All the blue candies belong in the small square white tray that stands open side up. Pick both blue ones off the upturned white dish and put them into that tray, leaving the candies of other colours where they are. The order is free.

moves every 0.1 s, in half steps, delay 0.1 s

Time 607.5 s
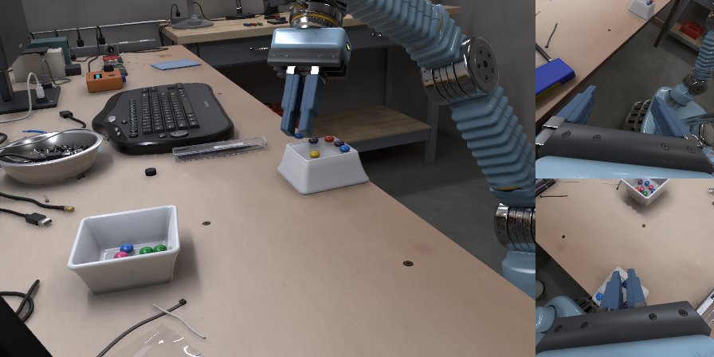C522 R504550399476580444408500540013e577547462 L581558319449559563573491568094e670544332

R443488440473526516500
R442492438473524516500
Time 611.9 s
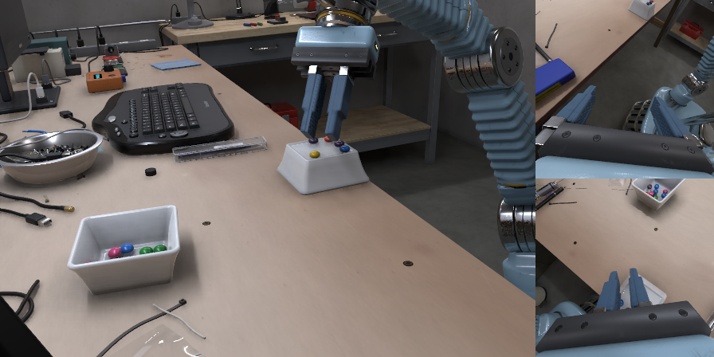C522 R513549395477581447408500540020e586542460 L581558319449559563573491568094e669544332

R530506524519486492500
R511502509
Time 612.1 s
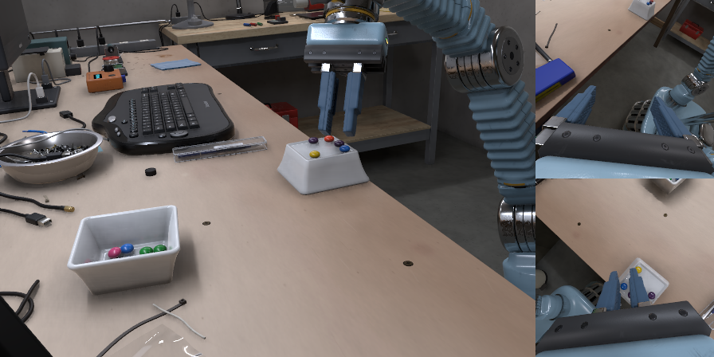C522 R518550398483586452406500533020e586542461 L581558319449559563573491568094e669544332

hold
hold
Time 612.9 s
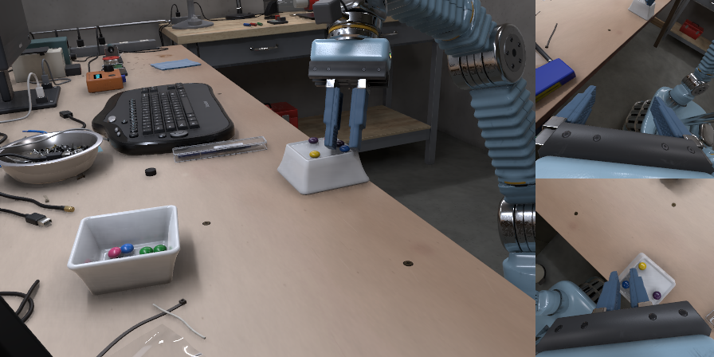C522 R519555398484587454405500532020e588542463 L581558319449559563573491568094e669544332

R501500502499500498496
hold
R501500502500500500496
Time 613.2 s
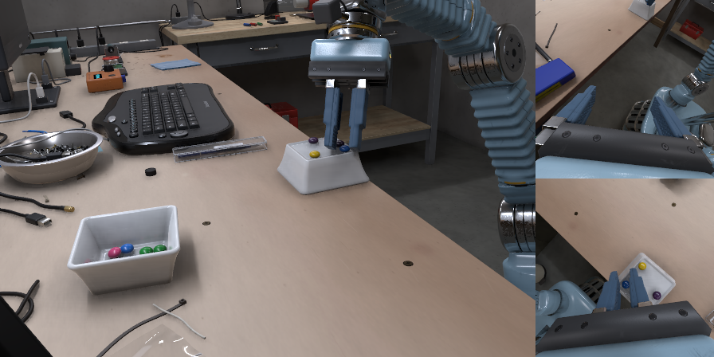C522 R519555398485587454405500532018e588542463 L581558319449559563573491568094e669544332

R501500502501500502496
R499500502501500502496
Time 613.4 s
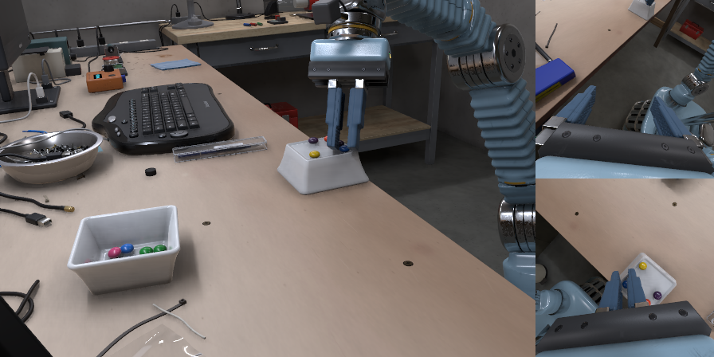C522 R519555398485587454405501532014e588542462 L581558319449559563573491568094e669544332

hold
hold
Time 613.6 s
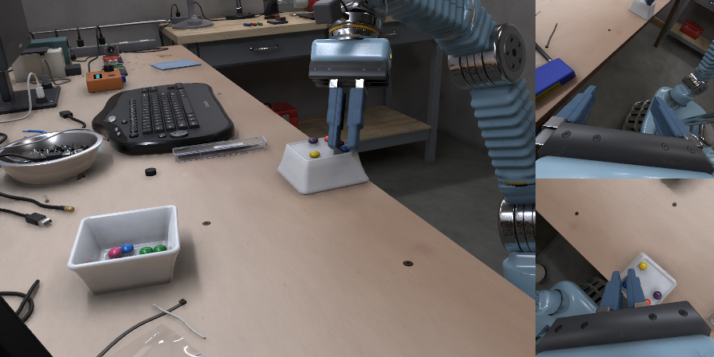C522 R519555398485587454405500532013e588542463 L581558319449559563573491568094e669544332

R501500502500502500497
R501500502500500500497
R501500502500500500497
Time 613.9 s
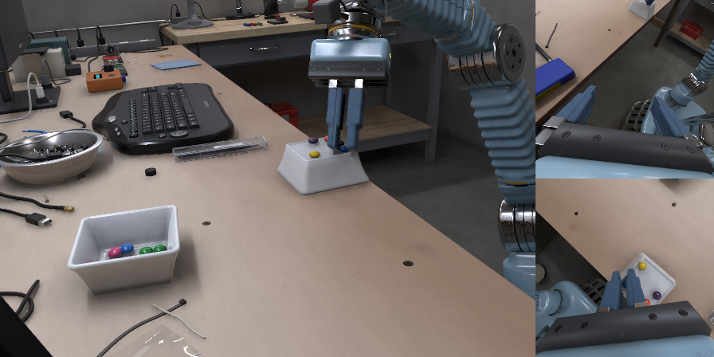C522 R519555398484587454405500533013e588542463 L581558319449559563573491568094e669544332

R501500502500500500497
R501496502500500500497
R501484504498502501497
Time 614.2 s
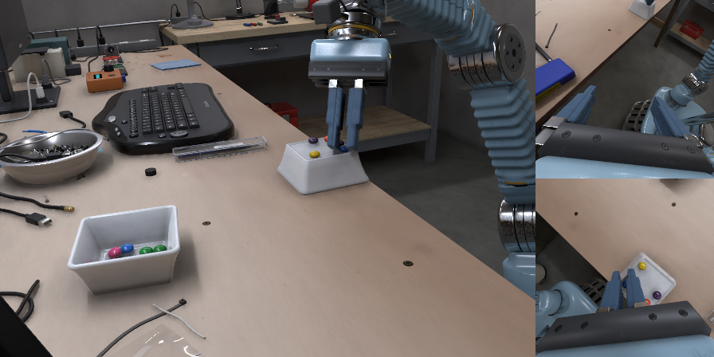C522 R519555398484587454405500532013e588542463 L581558319449559563573491568094e669544332

R498470501494506502497
R477464486485514506497
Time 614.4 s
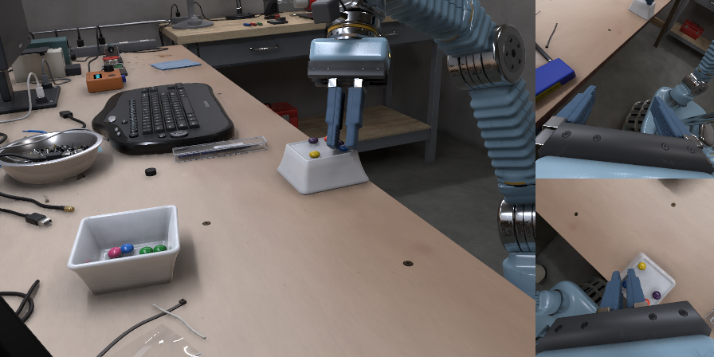C522 R519554398484587454406500533013e588542462 L581558319449559563573491568094e669544332

R452472466478520509497
R436480454474522512500
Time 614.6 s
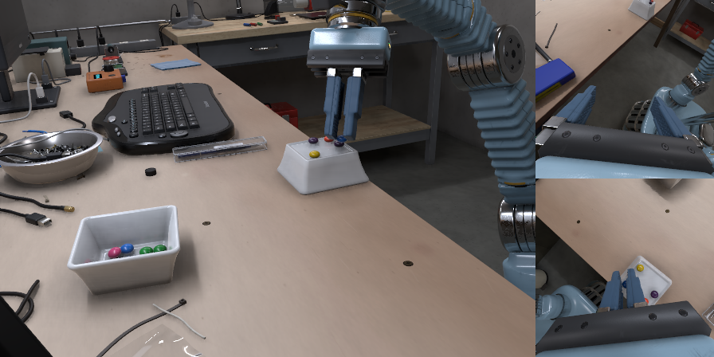C522 R517551397481585451407500537013e587542461 L581558319449559563573491568094e669544332

R433486449473524514500
R428488448473526516500
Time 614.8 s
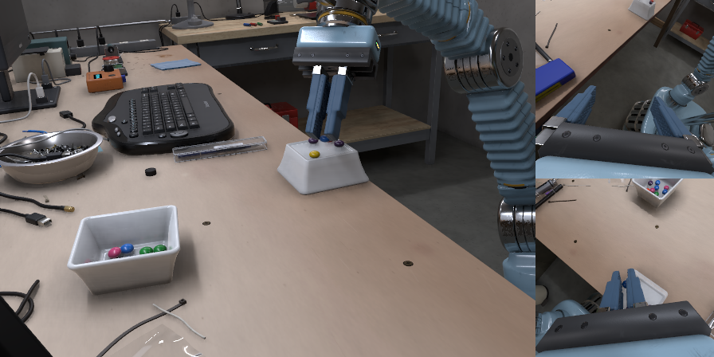C522 R511549392474580445410501544013e585543459 L581558319449559563573491568094e669544332

R425492445474526518497
R423494443474526518497
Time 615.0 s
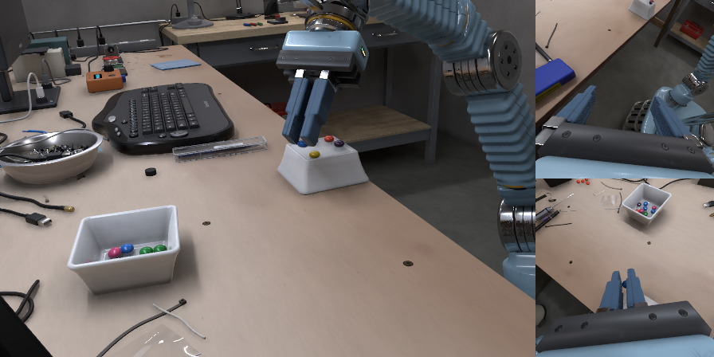C522 R503548386465573441415501552013e584543458 L581558319449559563573491568094e669544332

R422496440475526520497
R419498438475526522497
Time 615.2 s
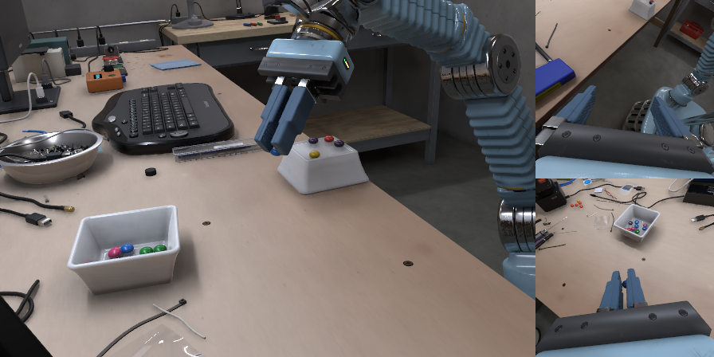C522 R495548380455565439420501560013e582544455 L581558319449559563573491568094e669544332

R416500435477526521500
R411502432479524521497
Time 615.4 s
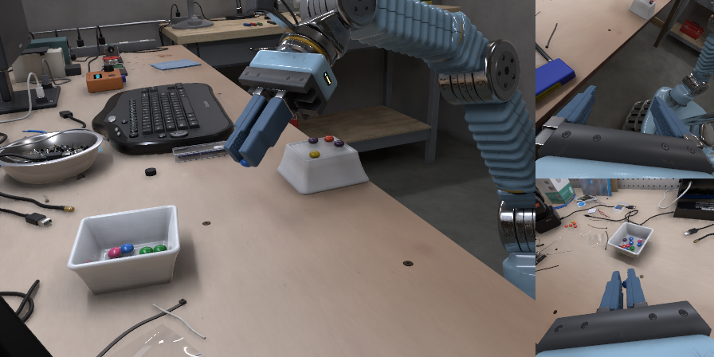C522 R487548374445556438425500567012e580546450 L581558319449559563573491568094e670544332

R411504432481522520497
R425506443486516517497
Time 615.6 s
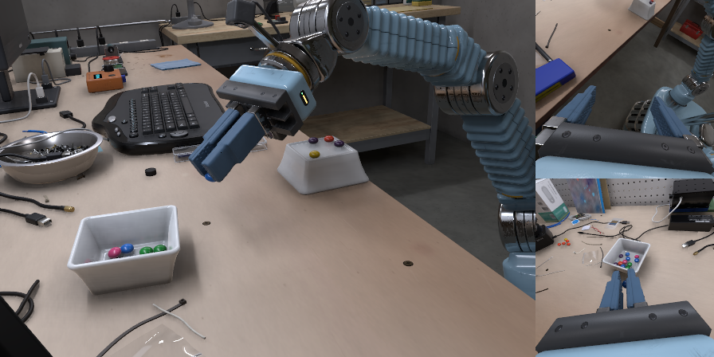C522 R477548367436548440431500573012e577549443 L581558319449559563573491568094e670544332

R441504457491512511500
R466500477494506508500
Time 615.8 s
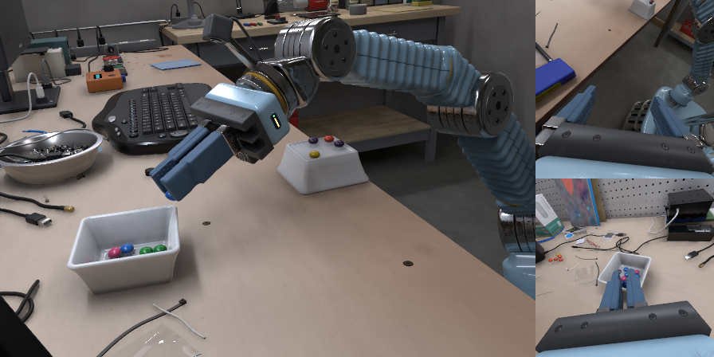C522 R469549360430541442436500577012e572555436 L581558319449559563573491568094e670544332

R489498491
hold
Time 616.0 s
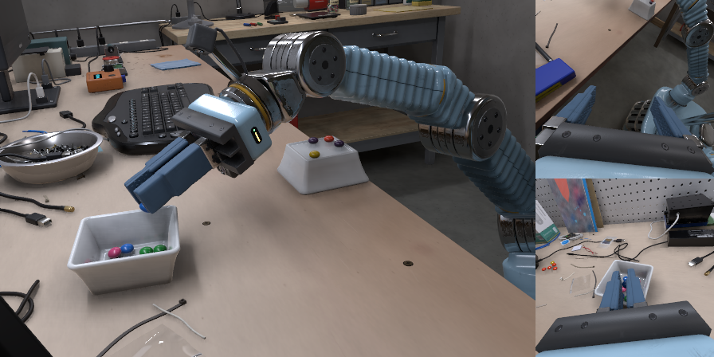C522 R465550357428538443438500578012e568560431 L581558319449559563573491568094e670544332

hold
R496504487498500501500
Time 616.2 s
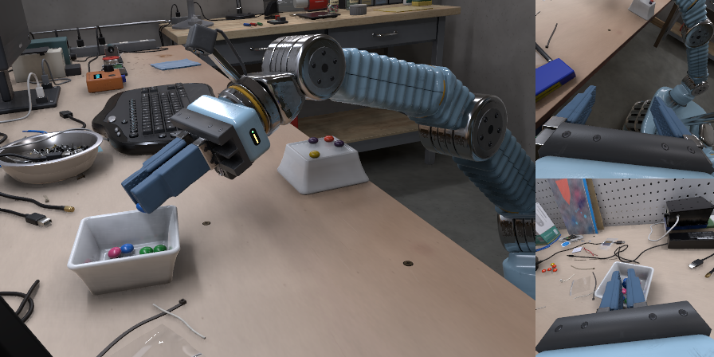C522 R465550357427537442438500578012e569560431 L581558319449559563573491568094e670544332

R489512470499500502500
R486522467499500502500
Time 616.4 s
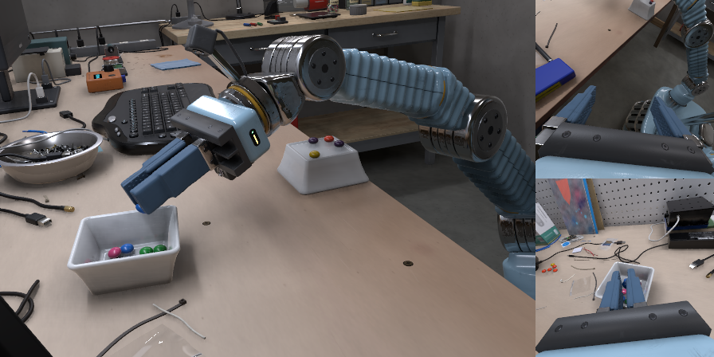C522 R465550356427537442438500578012e568561430 L581558319449559563573491568094e670544332

R488526474497500503500
R492522486 L503496503
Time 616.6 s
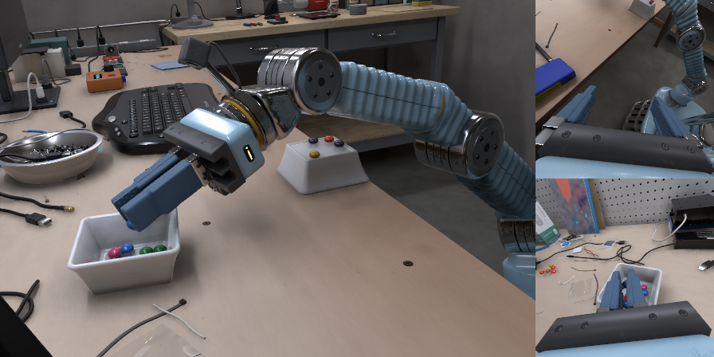C522 R463553351427537442438500578012e566565426 L581558319449559563573491568094e670544332

R496520493500500500510
R498510499501500498508
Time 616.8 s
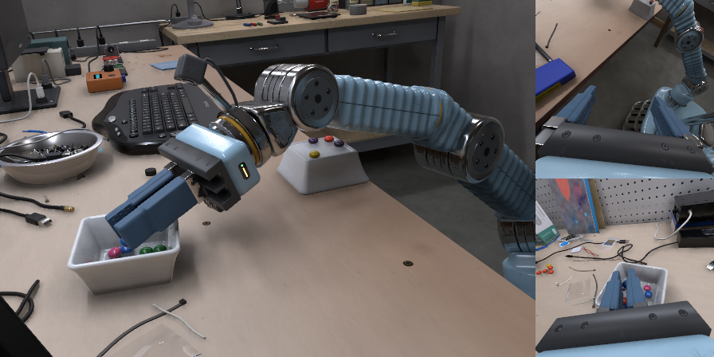C522 R462555350427535442438500578012e566565425 L581558319449559563573491568094e670544332

R499502502
R501498504
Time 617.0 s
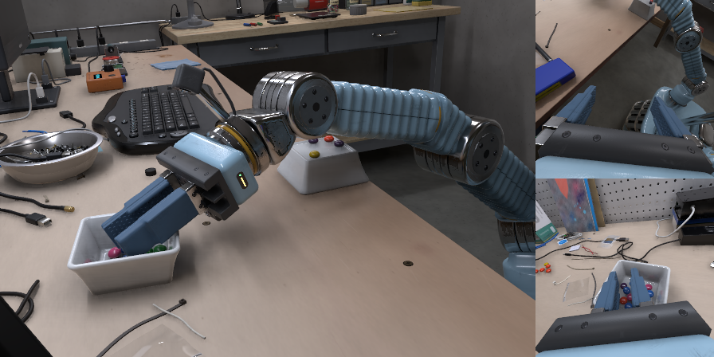C522 R461557349427536442438500578022e565566425 L581558319449559563573491568094e670544332

hold
hold
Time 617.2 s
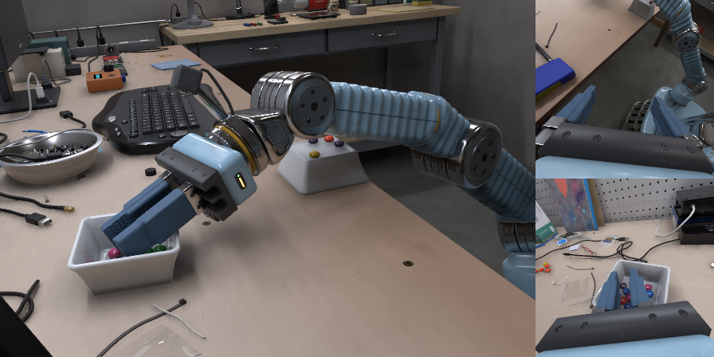C522 R461557349427536442438501578020e565567425 L581558319449559563573491568094e670544332

hold
R506480507499500502500
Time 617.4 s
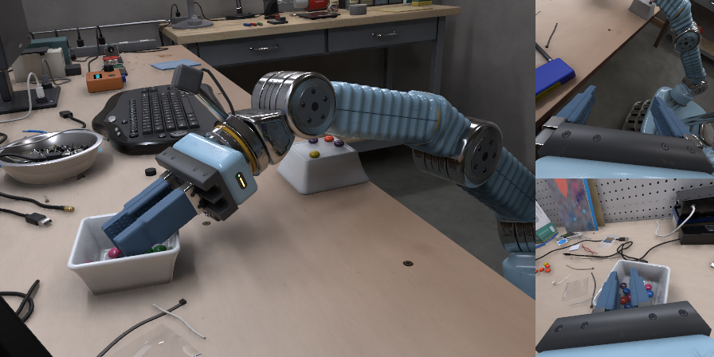C522 R461557349427536442438500578020e565567425 L581558319449559563573491568094e670544332

R514460513497500505500
R530442524499500502500
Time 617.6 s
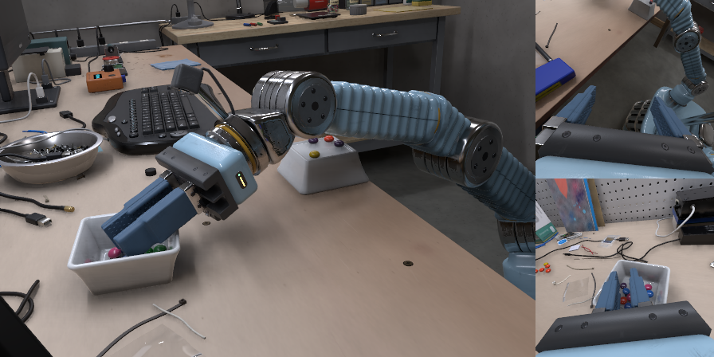C522 R461556349427536442438500578020e565566425 L581558319449559563573491568094e670544332

R543438533503500497540
R553440545504500493540
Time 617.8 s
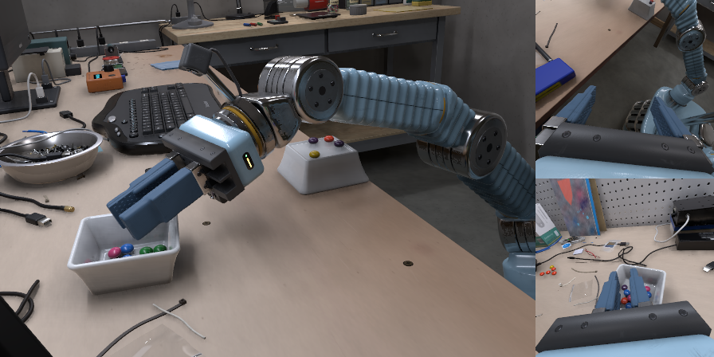C522 R464551351426535442438500578020e568563427 L581558319449559563573491568094e670544332

R558450548506500492540
R553460545505500494540
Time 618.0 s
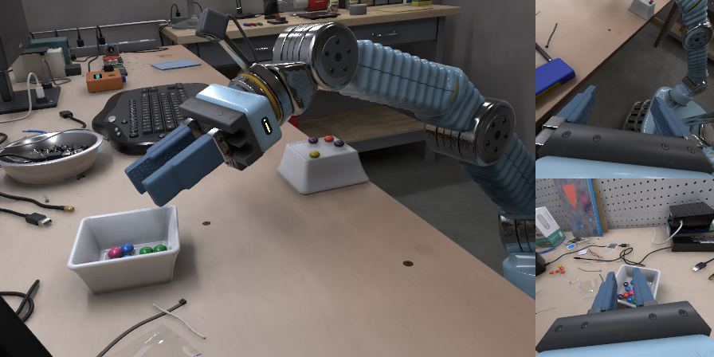C522 R469545355427537442438500578036e571558429 L581558319449559563573491568094e670544332

R541472534503500497540
R522484519501500498530
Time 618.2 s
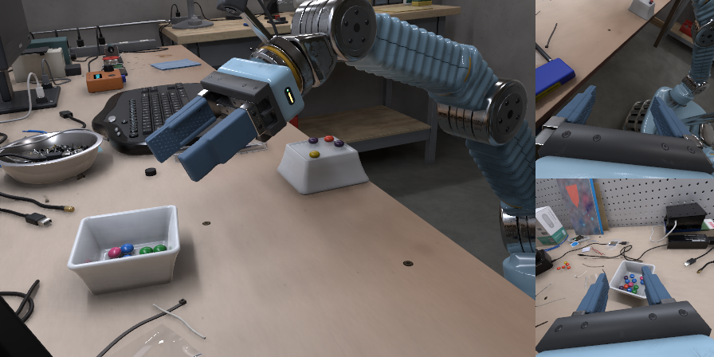C522 R475540360428540443438500578065e577553433 L581558319449559563573491568094e670544332

hold
hold
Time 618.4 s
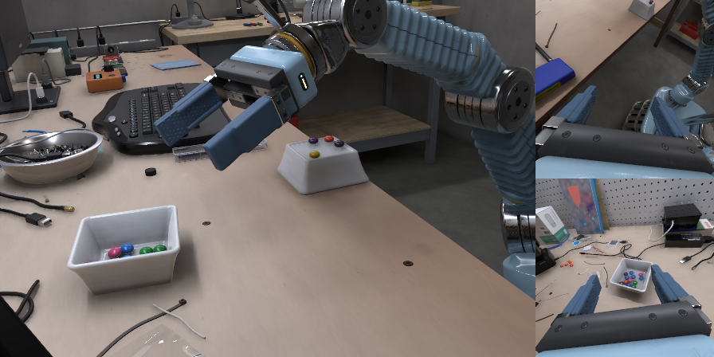C522 R478539362428540443438500578093e579551435 L581558319449559563573491568094e670544332

hold
R501496504
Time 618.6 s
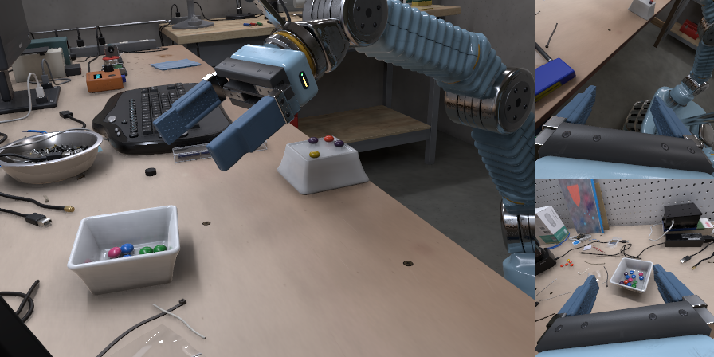C522 R478539362428541443438500578094e579551435 L581558319449559563573491568094e670544332

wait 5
R502496501
hold
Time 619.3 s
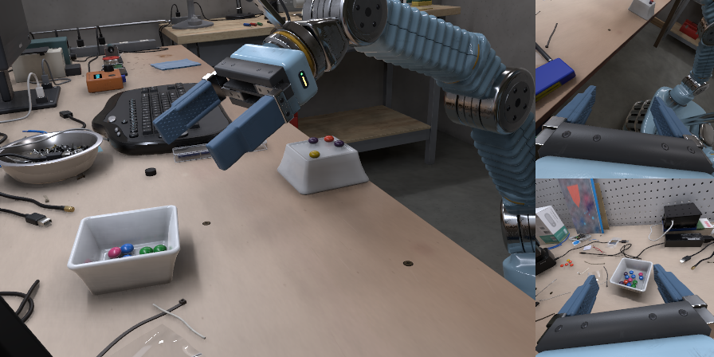C522 R478539362429541443438500578094e579551435 L581558319449559563573491568094e670544332

hold
hold
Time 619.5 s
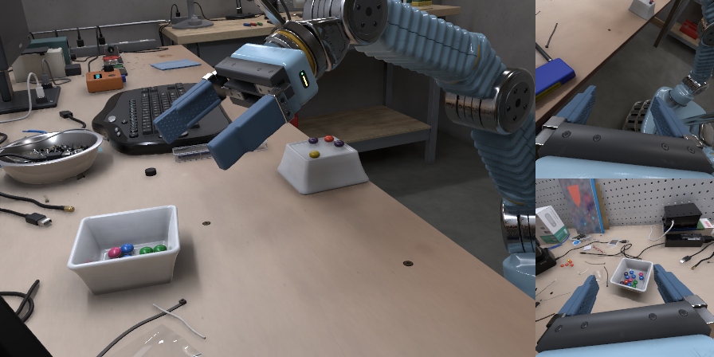C522 R478538362429541443438500578094e579551435 L581558319449559563573491568094e670544332

hold
hold
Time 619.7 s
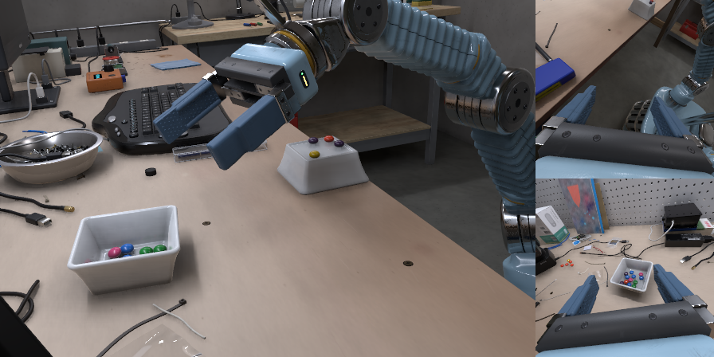C522 R478538362429541443438500578094e579551435 L581558319449559563573491568094e670544332

hold
hold
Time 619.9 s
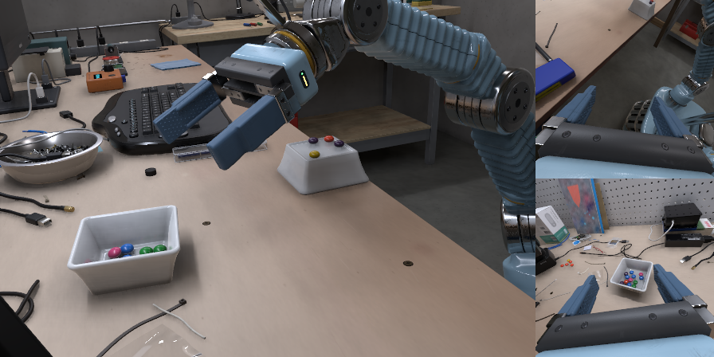C522 R478539362429541443438500578094e579551435 L581558319449559563573491568094e670544332

hold
hold
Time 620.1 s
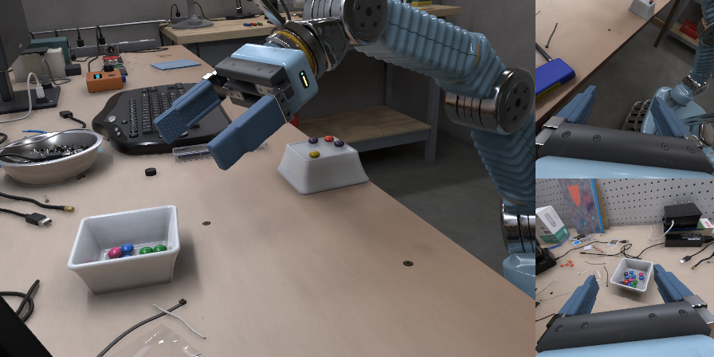C522 R478539362429541443438500578094e579551435 L581558319449559563573491568094e670544332

done
